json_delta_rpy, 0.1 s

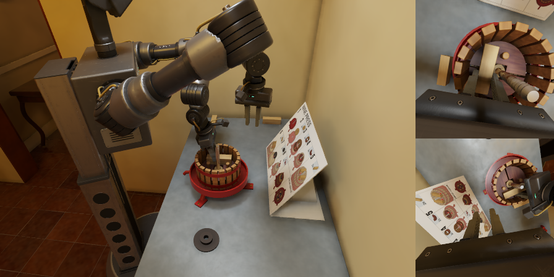R 479 -221 332, 0 0 -100, -80 60 0, 23. L 368 -113 132, 25 -10 -96, -40 -91 0, 29. Base. Camera 164 -901 783, 18 80 -57, 96 -26 -7

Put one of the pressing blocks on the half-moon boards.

{"left": {"position": {"x": 0.1, "y": -0.2, "z": -0.5}, "grip": 0.40}}
